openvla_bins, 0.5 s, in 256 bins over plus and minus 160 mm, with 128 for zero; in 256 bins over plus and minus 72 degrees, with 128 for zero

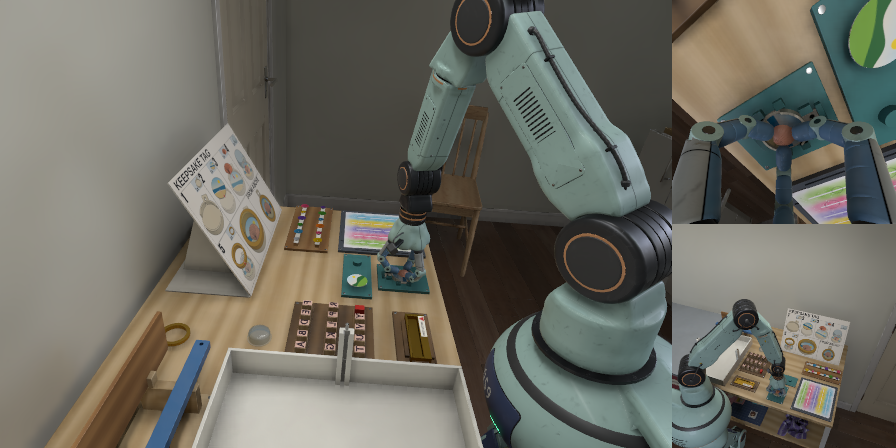R 162 120 1027, -6 87 49, -44 -46 77, 22, tips 0 -21 132, 16 9 132, -16 9 132. Base. Camera 601, 6 -87 -48

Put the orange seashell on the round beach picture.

128 128 128 128 128 128 53 128 122 129 134 131 130 122 131 130 128 128 128
